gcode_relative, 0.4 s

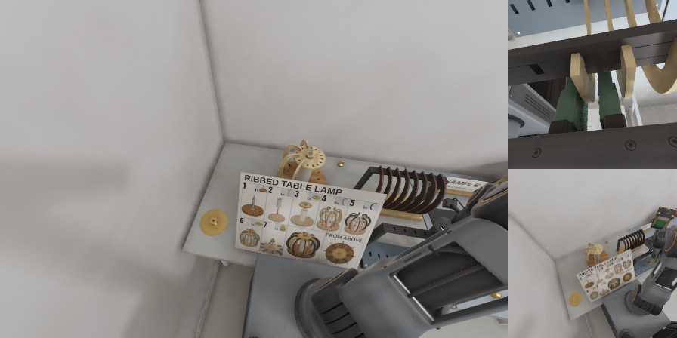R 246 -302 180, -27 1 -96, -2 -100 0, 14. Base. Camera 14 179 737, 61 10 -79, 17 -99 0

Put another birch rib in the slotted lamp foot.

G91 G1 X-0.1 Y0.4 Z-2.1
